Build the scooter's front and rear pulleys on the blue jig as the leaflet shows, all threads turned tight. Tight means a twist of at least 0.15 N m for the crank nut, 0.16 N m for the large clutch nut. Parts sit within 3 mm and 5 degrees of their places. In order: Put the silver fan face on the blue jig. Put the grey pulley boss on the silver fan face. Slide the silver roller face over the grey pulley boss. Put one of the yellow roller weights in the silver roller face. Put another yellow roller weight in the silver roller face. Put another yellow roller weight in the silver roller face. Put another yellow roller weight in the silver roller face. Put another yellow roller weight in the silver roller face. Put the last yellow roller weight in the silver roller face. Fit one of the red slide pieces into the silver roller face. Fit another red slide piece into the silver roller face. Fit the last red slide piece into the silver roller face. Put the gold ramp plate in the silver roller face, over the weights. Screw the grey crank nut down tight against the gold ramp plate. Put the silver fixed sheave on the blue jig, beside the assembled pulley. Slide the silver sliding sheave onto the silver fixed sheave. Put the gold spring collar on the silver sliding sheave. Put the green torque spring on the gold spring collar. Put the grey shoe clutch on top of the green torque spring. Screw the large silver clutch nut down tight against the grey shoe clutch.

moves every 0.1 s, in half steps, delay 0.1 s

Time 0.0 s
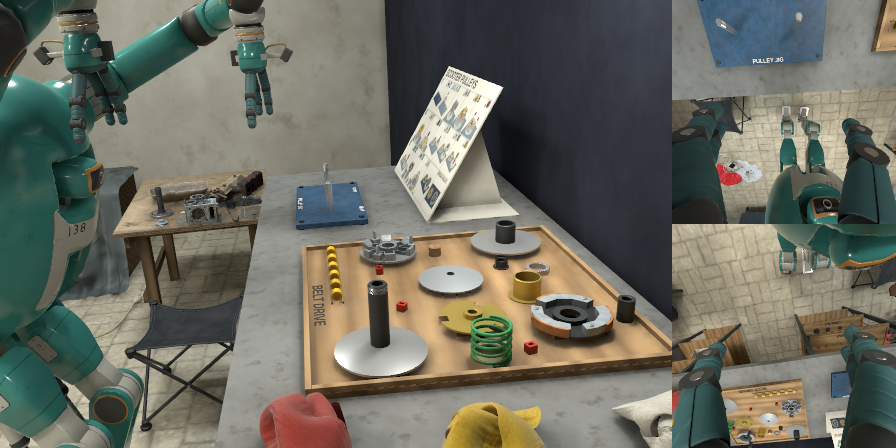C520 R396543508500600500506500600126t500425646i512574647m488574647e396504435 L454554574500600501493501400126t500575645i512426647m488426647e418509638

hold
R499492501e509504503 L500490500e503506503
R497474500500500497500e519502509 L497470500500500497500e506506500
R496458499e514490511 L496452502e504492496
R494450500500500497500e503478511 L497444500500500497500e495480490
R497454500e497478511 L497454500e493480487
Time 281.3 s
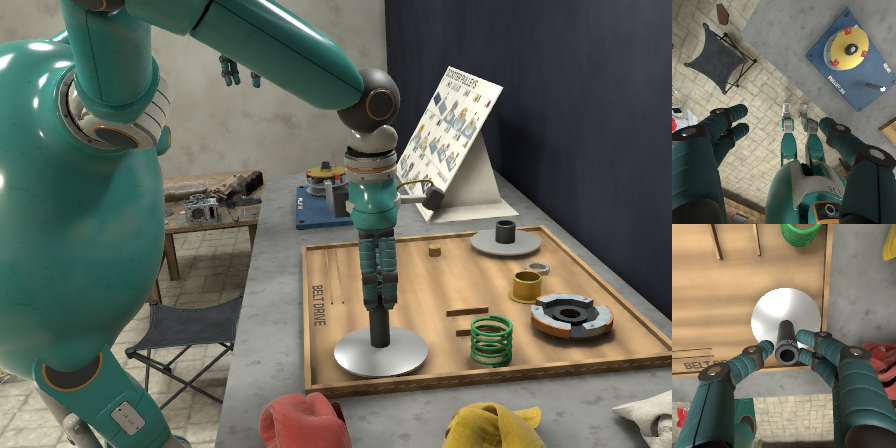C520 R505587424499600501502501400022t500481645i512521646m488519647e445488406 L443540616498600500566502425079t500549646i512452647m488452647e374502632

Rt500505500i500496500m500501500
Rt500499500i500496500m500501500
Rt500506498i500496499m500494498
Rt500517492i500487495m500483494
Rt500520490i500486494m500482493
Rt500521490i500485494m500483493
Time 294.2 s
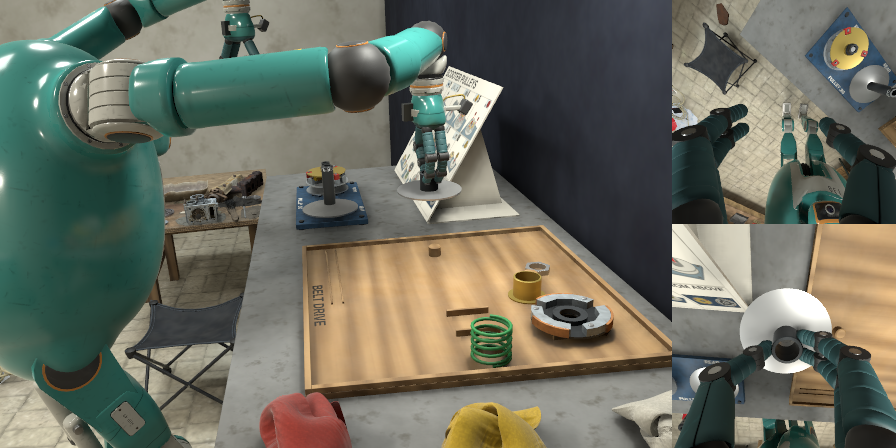C520 R532578533500600499520499402024t500481645i512521647m488522646e504525464 L443540616498600500566502425079t500549646i512452647m488452647e374502632

R420466562
R421466560
R422466562
R422468562500500500500
R420470564
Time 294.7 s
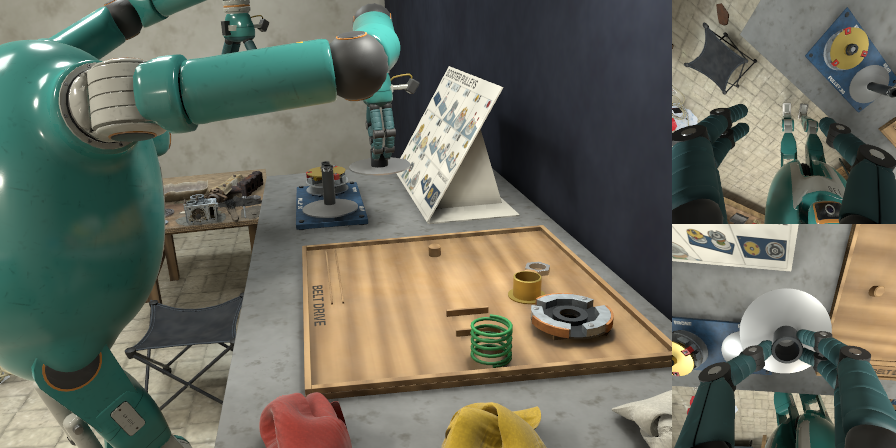C520 R512570549500600499520499402024t500481645i512521647m488522646e504523474 L443540616498600500566502425079t500549646i512452647m488452647e374502632

R420474564
R422480562
R427488557
R443502545
R464514529
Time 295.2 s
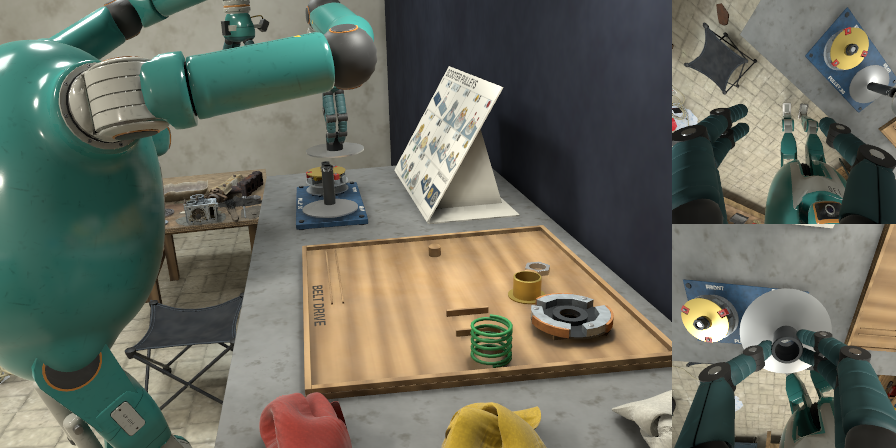C520 R491565565501600499520499402024t500481645i512521647m488522646e501521492 L443540616498600500566502425079t500549646i512452647m488452647e374502632

R483518512
R496516502
R500508500
hold
hold
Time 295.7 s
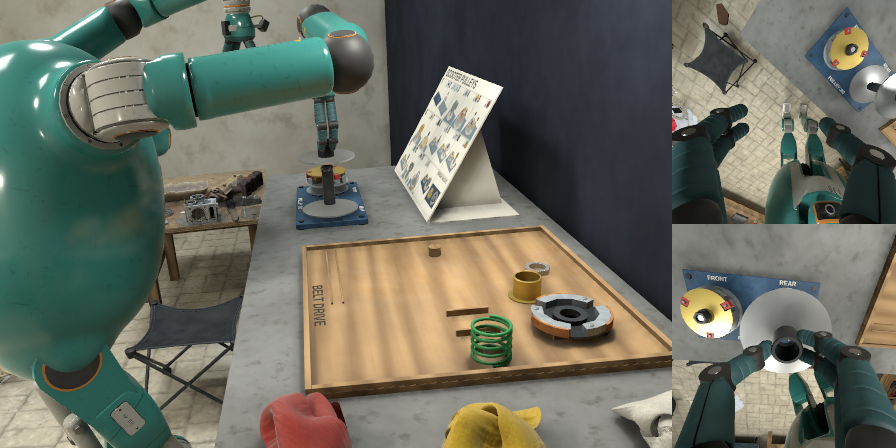C520 R488569568500600499520499402024t500481645i512521647m488522646e500523496 L443540616498600500566502425079t500549646i512452647m488452647e374502632

hold
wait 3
R499506499497500500500
R500514497496500499500
R500516500
R500512500
